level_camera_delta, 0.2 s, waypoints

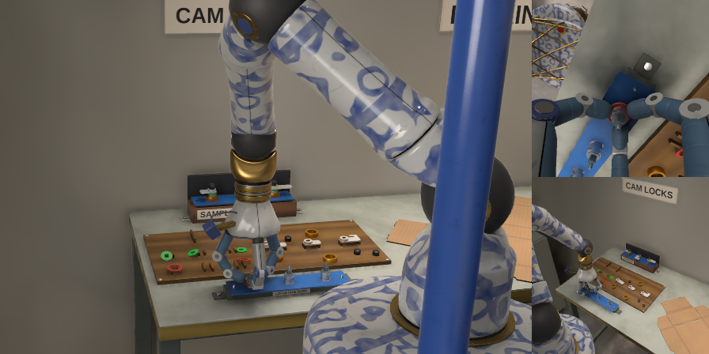R -3 610 1193, 1 100 -7, -25 7 97, 20, tips 0 -19 132, 16 8 132, -15 8 132. Base. Camera 621, 1 33 94, 100 -3 0

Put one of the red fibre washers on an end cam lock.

R500503500500500500485t500502499i496498499m503497498 B501500500
